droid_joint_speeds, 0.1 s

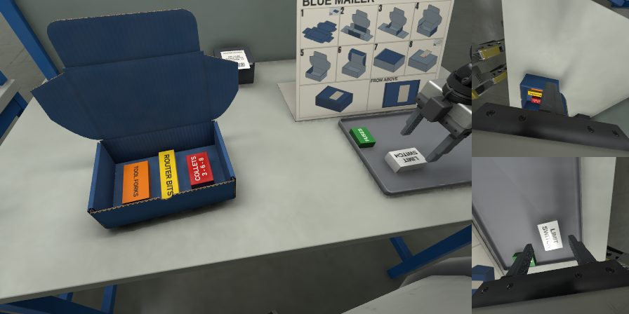R joints 115 98 -119 104 -94 86 -77, 319 -507 73, 0 0 -100, -99 12 0, 69. L joints 118 59 -116 83 -57 84 -73, 477 311 203, -2 -35 -94, 100 -6 0, 0. Torso joints 417. Base. Head -18 50. Camera 113 -24 436, 61 -20 -77, -31 -95 0

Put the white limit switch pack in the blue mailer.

[-0.22, -0.10, -0.20, -0.08, -0.03, -0.43, 0.03, 0.37, 0.00, 0.01, 0.00, 0.00, 0.00, 0.00, 0.00, 1.00, 0.000, 0.000, 0.000, 0.00, 0.00, 0.00]
